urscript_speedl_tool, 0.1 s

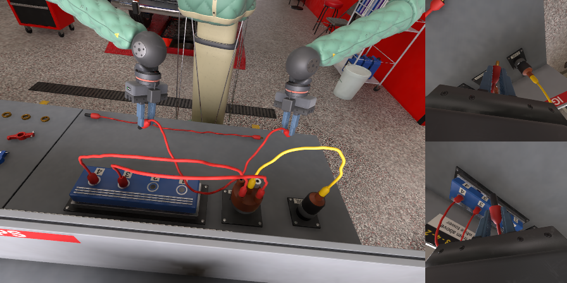R -165 440 491, -11 95 -30, 70 28 66, 22. L 293 441 500, 8 95 -30, 65 -28 -71, 16. Base. Camera 642, 7 72 69, 100 -10 0

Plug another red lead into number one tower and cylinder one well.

speedl(in_tool([-0.178, 0.015, 0.022, 0.03, -0.47, 0.54]), a=5) # right
rq_move(254) # right
speedl(in_tool([-0.146, 0.012, 0.013, -0.02, -0.47, -0.56]), a=5) # left
rq_move(254) # left
set_base([0.000, 0.000, 0.00])
